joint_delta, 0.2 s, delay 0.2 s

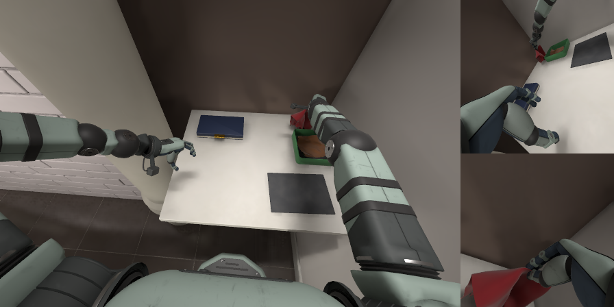R joints 94 4 0 32 16 -2 17, 794 -310 135, 41 -6 -91, 80 -45 39, 0, tips 8 30 105, 19 37 104, 6 43 106, -8 36 47. L joints 148 45 7 128 0 -1 -60, 439 187 175, -3 -20 -98, -80 59 -9, 60, tips 13 -3 104, 20 -76 106, 5 -75 105, -8 -34 56. Torso joints 789. Base. Head 5 54. Camera 128 7 671, 58 5 -81, 8 -100 0

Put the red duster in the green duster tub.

R524511507566499514504500t509534482i494487492m497483489r500500500 L500500500500500500500501t500500500i500500500m500500500r500500500 B500500500
